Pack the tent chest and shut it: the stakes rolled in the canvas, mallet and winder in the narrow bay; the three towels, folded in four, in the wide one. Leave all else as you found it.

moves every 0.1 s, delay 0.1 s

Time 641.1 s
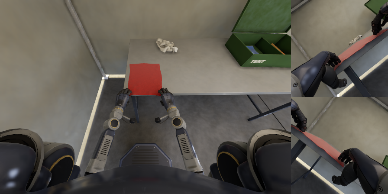C557 R525645342483572568483430570058t515510624i521583625m504583625r487584622l473583611e551627214 L470645341515571568485570430058t515489624i520417625m504416625r487417622l473415609e444627212 E500557

R494494505502500501500t500502500i500499500m500499500r500498500l499504498 L506494504502500500500t500499500m500501500r500502500l500502500
R497493505502500501500t500501500r501500500l499502498 L504493505i500501500r500499500l500499500
R497494505502500500500t500501500r500499500l499504498 L503494505502500499500r500502500l500502500
R499495506502500500500m500499500l500500499 L501494506m500501500r499500500l500499500
R499495507t500501500m499500500l500500499 L500495507502500499500t500499500m500501500r500501500l500501500
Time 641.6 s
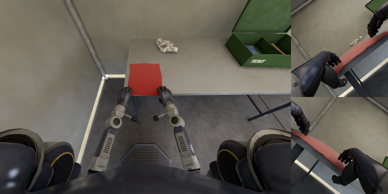C557 R523642345483570570483428568056t515511624i521582625m504582625r488582622l473584610e550628216 L472642344515569570485572432056t515489624i521418625m504417625r488418622l472415609e446627214 E500557

R500495507501500501500i500499500m500499500 L500496507i500501500
R501495505 L500495505
R500494502 L499493502
R500492501 L500492501
R500491500 L500492500
